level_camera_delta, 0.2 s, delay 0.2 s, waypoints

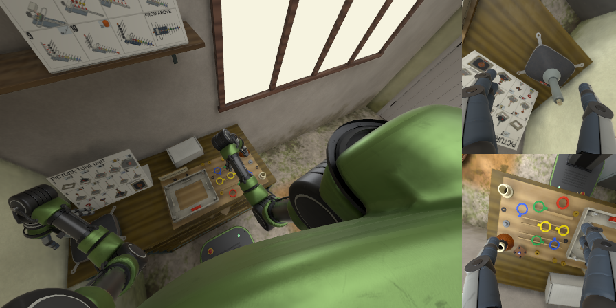R 40 753 424, 11 99 -10, -69 0 -72, 126, tips 0 -75 146, 12 74 147, -12 74 147. L -653 703 73, -6 100 3, -48 -1 -88, 126, tips 0 75 145, 12 -74 147, -12 -74 147. Base. Camera 1808, 0 85 52, 100 0 0

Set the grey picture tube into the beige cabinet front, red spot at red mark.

R500500500500502501500 L500500500501500500500 B500518500
